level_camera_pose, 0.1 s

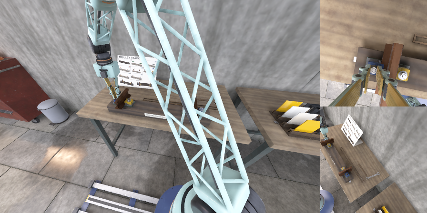R -328 467 651, 0 100 0, 99 0 -13, 18. Base. Head -20 42. Camera 597, 0 66 75, 100 0 0
R418617413500600500599500487018 B500500500 E500500

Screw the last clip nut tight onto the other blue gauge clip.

R418617413500600500596500472008
